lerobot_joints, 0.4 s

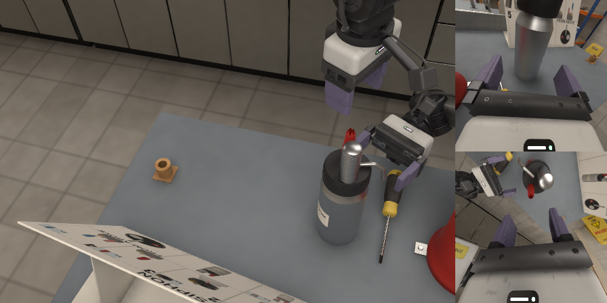R joints 117 18 -105 76 117 -91 172, 579 -70 347, 0 0 -100, 89 -46 0, 60. L joints 85 20 -126 115 -30 -77 -58, 517 -12 106, 88 -47 -1, -47 -88 0, 94. Torso joints 281. Camera 1090 -32 843, -56 -27 -78, -33 94 -9
{"right_j1.pos": 117.5, "right_j2.pos": 17.6, "right_j3.pos": -105.1, "right_j4.pos": 75.6, "right_j5.pos": 116.7, "right_j6.pos": -91.0, "right_j7.pos": 172.0, "right_grip.pos": 64, "left_j1.pos": 85.0, "left_j2.pos": 20.1, "left_j3.pos": -126.4, "left_j4.pos": 115.1, "left_j5.pos": -30.3, "left_j6.pos": -77.1, "left_j7.pos": -57.7, "left_grip.pos": 100, "t1.pos": 281.2}

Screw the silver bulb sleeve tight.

{"done": true}
